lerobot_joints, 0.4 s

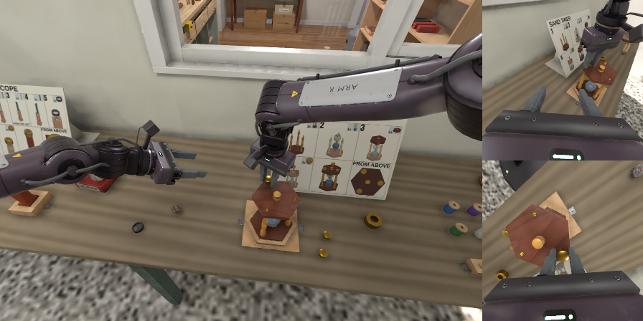R joints 113 3 -131 79 -54 29 -162, 542 -27 1011, 0 0 -100, 51 86 0, 24. L joints 94 78 -112 116 -18 11 -106, 526 174 1072, 49 -70 -53, -82 -58 1, 64. Torso joints 813. Base. Head 6 47. Camera 136 11 1524, 68 7 -73, 10 -99 0
{"right_j1.pos": 113.3, "right_j2.pos": 3.0, "right_j3.pos": -130.9, "right_j4.pos": 79.2, "right_j5.pos": -54.5, "right_j6.pos": 29.5, "right_j7.pos": -161.9, "right_grip.pos": 22, "left_j1.pos": 94.1, "left_j2.pos": 78.1, "left_j3.pos": -112.2, "left_j4.pos": 116.4, "left_j5.pos": -17.9, "left_j6.pos": 11.1, "left_j7.pos": -105.7, "left_grip.pos": 59, "t1.pos": 813.2, "forward.pos": 0.0, "left.pos": 0.0, "turn_left.pos": 0.0, "pan.pos": 6.0, "tilt.pos": 46.9}

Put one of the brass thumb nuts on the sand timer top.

{"right_j1.pos": 112.3, "right_j2.pos": 3.3, "right_j3.pos": -129.8, "right_j4.pos": 78.6, "right_j5.pos": -55.9, "right_j6.pos": 28.6, "right_j7.pos": -156.7, "right_grip.pos": 13, "left_j1.pos": 94.2, "left_j2.pos": 78.1, "left_j3.pos": -112.2, "left_j4.pos": 116.4, "left_j5.pos": -17.9, "left_j6.pos": 11.1, "left_j7.pos": -105.7, "left_grip.pos": 59, "t1.pos": 813.1, "forward.pos": -0.2, "left.pos": -0.1, "turn_left.pos": 0.0, "pan.pos": 6.0, "tilt.pos": 46.9}
